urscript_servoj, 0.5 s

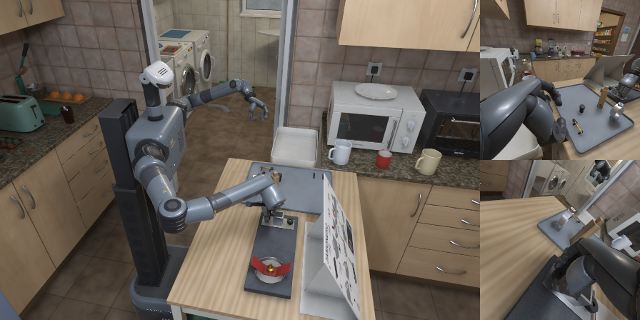R joints 54 71 -52 102 115 -68 -57, 541 -197 53, 0 -1 -100, -4 100 -1, 19, tips 15 29 123, 25 65 124, 6 66 124, -13 40 65. L joints -17 69 37 124 112 -65 20, 464 323 222, -1 -66 -75, -98 17 -13, 12, tips 17 -26 108, 26 -66 109, 6 -44 74, -13 -40 66. Torso joints 659. Base. Camera 551 -1178 1005, -10 82 -56, 99 12 0
servoj([0.9411, 1.2392, -0.9093, 1.7839, 2.0028, -1.1928, -1.0002]) # right
rq_move(203) # right
set_thumb([0.015, 0.029, 0.123]) # right
set_index([0.025, 0.065, 0.124]) # right
set_middle([0.006, 0.066, 0.124]) # right
set_ring([-0.013, 0.040, 0.065]) # right
servoj([-0.3002, 1.2101, 0.6521, 2.1629, 1.9474, -1.1265, 0.3519]) # left
rq_move(222) # left
set_thumb([0.017, -0.026, 0.108]) # left
set_index([0.026, -0.066, 0.109]) # left
set_middle([0.006, -0.044, 0.074]) # left
set_ring([-0.013, -0.040, 0.066]) # left
set_torso([0.659])
set_base([0.000, 0.000, 0.0000])

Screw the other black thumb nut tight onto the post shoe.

servoj([0.8967, 1.3772, -0.9586, 1.9884, 1.7926, -0.8933, -0.4898]) # right
rq_move(178) # right
set_thumb([0.017, 0.023, 0.124]) # right
set_index([0.025, 0.069, 0.125]) # right
set_middle([0.006, 0.070, 0.125]) # right
set_ring([-0.013, 0.040, 0.066]) # right
servoj([-0.2956, 1.2146, 0.6448, 2.1597, 1.9459, -1.1231, 0.3528]) # left
set_index([0.025, -0.066, 0.109]) # left
set_middle([0.006, -0.044, 0.075]) # left
set_base([0.000, 0.000, 0.0003])
